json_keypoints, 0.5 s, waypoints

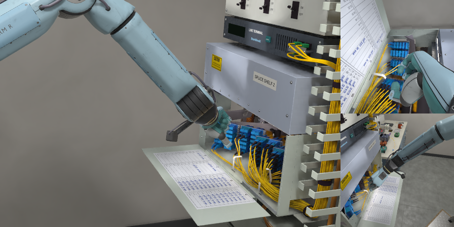R 700 570 1039, 57 42 -70, -56 83 3, 12, tips 17 28 106, 18 66 107, 6 43 74, -10 40 66, -21 39 59. Camera 999 -625 1485, -35 89 -29, 92 38 5
{"arm": {"points": [630.7, 519.7, 1123.0, 708.7, 557.0, 1038.2, 690.7, 583.4, 1039.3], "thumb": [17.1, 27.9, 106.2], "index": [17.5, 66.3, 107.4], "middle": [6.1, 43.4, 74.4], "ring": [-9.7, 40.0, 66.1], "little": [-21.0, 39.0, 59.4]}}

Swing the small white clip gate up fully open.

{"arm": {"points": [634.0, 529.9, 1099.8, 713.9, 577.7, 1022.4, 692.7, 602.1, 1022.3], "thumb": [17.1, 27.7, 106.3], "index": [17.5, 66.4, 107.5], "middle": [6.0, 43.6, 74.9], "ring": [-9.7, 40.1, 66.5], "little": [-20.7, 39.0, 59.4]}}
